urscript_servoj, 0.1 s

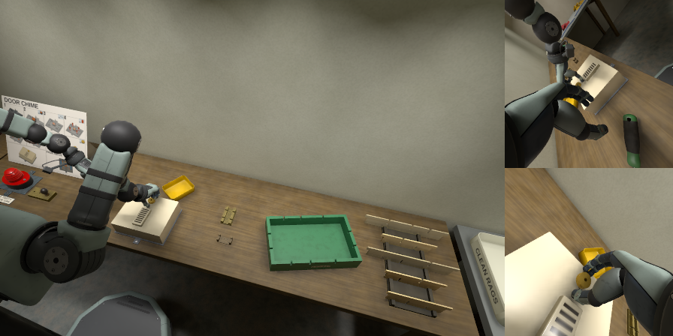R joints 129 6 28 131 36 33 19, 435 -134 80, -1 0 -100, 100 -5 -1, 37, tips 13 15 104, 20 64 105, 5 64 105, -8 34 55. L joints 138 14 17 119 -15 -21 -81, 399 59 148, -2 2 -100, 2 100 2, 47, tips 13 -9 104, 20 -69 105, 5 -69 105, -8 -34 55. Torso joints 782. Base. Camera -93 -661 972, 67 14 -72, 26 -97 5
servoj([2.2435, 0.1058, 0.4913, 2.2866, 0.6353, 0.5800, 0.3349]) # right
rq_move(138) # right
set_thumb([0.013, 0.015, 0.104]) # right
set_index([0.020, 0.064, 0.105]) # right
set_middle([0.005, 0.064, 0.105]) # right
set_ring([-0.008, 0.034, 0.055]) # right
servoj([2.4096, 0.2454, 0.3034, 2.0687, -0.2629, -0.3606, -1.4173]) # left
rq_move(106) # left
set_thumb([0.013, -0.009, 0.104]) # left
set_index([0.020, -0.069, 0.105]) # left
set_middle([0.005, -0.069, 0.105]) # left
set_ring([-0.008, -0.034, 0.055]) # left
set_torso([0.782])
set_base([0.000, 0.000, 0.0000])

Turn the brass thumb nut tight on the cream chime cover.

servoj([2.2891, 0.2309, 0.3119, 2.2886, 0.1967, 0.5742, -0.3098]) # right
set_thumb([0.013, 0.014, 0.104]) # right
set_index([0.020, 0.065, 0.106]) # right
servoj([2.4090, 0.2445, 0.3037, 2.0687, -0.2625, -0.3595, -1.4172]) # left
rq_move(105) # left
set_thumb([0.012, -0.010, 0.104]) # left
set_base([0.000, 0.000, 0.0001])
